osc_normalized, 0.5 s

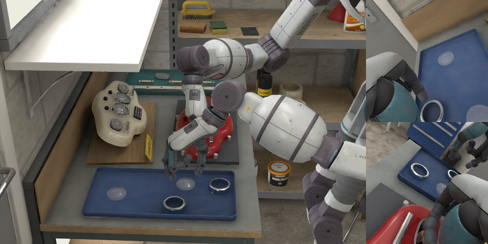R 499 103 59, -1 0 -100, 0 100 0, 0, tips 24 48 133, 28 65 136, 9 54 86. L 526 364 101, -1 1 -100, -94 -34 1, 33, tips 21 -21 153, 22 -94 155, 8 -54 93. Base. Camera 451 1592 925, 6 -88 -48, -100 -6 -1

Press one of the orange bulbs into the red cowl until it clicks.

[-0.004, 0.003, -0.166, 0.000, 0.000, 0.000, 1.00, 0.012, 0.086, -0.044, 0.018, -0.081, -0.049, 0.000, 0.000, -0.006, 0.000, 0.000, 0.000, 0.000, 0.000, 0.000, 0.45, 0.000, 0.000, 0.000, 0.000, 0.000, 0.000, 0.000, 0.000, 0.000, 0.000, 0.000, 0.000]
